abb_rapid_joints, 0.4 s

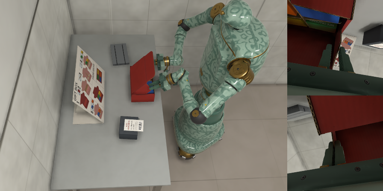R joints 40 33 -85 108 -18 -91 124, 498 -116 976, 99 0 -12, 0 100 -1, 3. L joints 54 33 -83 120 30 -105 118, 484 99 1000, 84 0 -55, 1 100 0, 18. Torso joints 413. Base. Camera 671 1080 2352, -8 -56 -83, -100 7 5
T_ROB_R: MoveAbsJ [40.2,32.6,-85.2,107.6,-18.3,-91.3,124.2], vmax, fine, tool0;
T_ROB_R: g_MoveTo 2.6;
T_ROB_L: MoveAbsJ [53.8,32.6,-83.2,120.4,30.1,-105.3,117.5], vmax, fine, tool0;
T_ROB_L: g_MoveTo 18.3;
Set_torso [412.5];
Set_base [0.0,0.0,0.0];

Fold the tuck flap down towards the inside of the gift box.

T_ROB_R: MoveAbsJ [40.3,32.4,-85.2,107.3,-17.9,-91.4,123.8], vmax, fine, tool0;
T_ROB_R: g_MoveTo 3.2;
T_ROB_L: MoveAbsJ [53.7,28.3,-76.2,127.8,45.2,-120.2,119.7], vmax, fine, tool0;
T_ROB_L: g_MoveTo 16.9;
